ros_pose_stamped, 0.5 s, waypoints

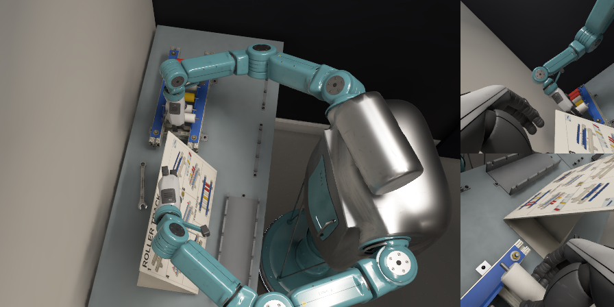R 501 -382 924, -10 -39 -92, 23 89 -40, 24, tips 15 28 124, 21 67 125, 5 67 126. L 549 -59 1127, 2 -42 -91, -1 91 -42, 39, tips 15 -20 124, 21 -74 125, 4 -74 125. Base. Camera 511 419 2365, -10 -41 -91, -99 14 4
right_pose: {position: {x: 0.5013, y: -0.3822, z: 0.9245}, orientation: {x: -0.125, y: -0.971, z: 0.202, w: 0.028}}
right_gripper: {position: 0.0239}
right_thumb: {thumb_x: 0.0150, thumb_y: 0.0280, thumb_z: 0.1242}
right_index: {index_x: 0.0208, index_y: 0.0667, index_z: 0.1254}
right_middle: {middle_x: 0.0045, middle_y: 0.0671, middle_z: 0.1256}
left_pose: {position: {x: 0.5493, y: -0.0589, z: 1.1268}, orientation: {x: -0.006, y: 0.977, z: -0.215, w: 0.007}}
left_gripper: {position: 0.0388}
left_thumb: {thumb_x: 0.0150, thumb_y: -0.0200, thumb_z: 0.1243}
left_index: {index_x: 0.0206, index_y: -0.0737, index_z: 0.1254}
left_middle: {middle_x: 0.0039, middle_y: -0.0740, middle_z: 0.1253}
base: {forward: 0.0000, left: 0.0000, turn_left: 0.000}

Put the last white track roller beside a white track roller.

right_pose: {position: {x: 0.5169, y: -0.3955, z: 0.9109}, orientation: {x: -0.126, y: -0.968, z: 0.215, w: 0.023}}
right_gripper: {position: 0.0094}
right_thumb: {thumb_x: 0.0170, thumb_y: 0.0455, thumb_z: 0.1186}
right_index: {index_x: 0.0203, index_y: 0.0551, index_z: 0.1223}
right_middle: {middle_x: 0.0047, middle_y: 0.0597, middle_z: 0.1230}
left_pose: {position: {x: 0.5490, y: -0.0588, z: 1.1269}, orientation: {x: -0.005, y: 0.977, z: -0.215, w: 0.007}}
left_gripper: {position: 0.0391}
left_thumb: {thumb_x: 0.0151, thumb_y: -0.0197, thumb_z: 0.1243}
left_index: {index_x: 0.0206, index_y: -0.0737, index_z: 0.1253}
left_middle: {middle_x: 0.0039, middle_y: -0.0740, middle_z: 0.1252}
base: {forward: 0.0000, left: -0.0002, turn_left: 0.000}
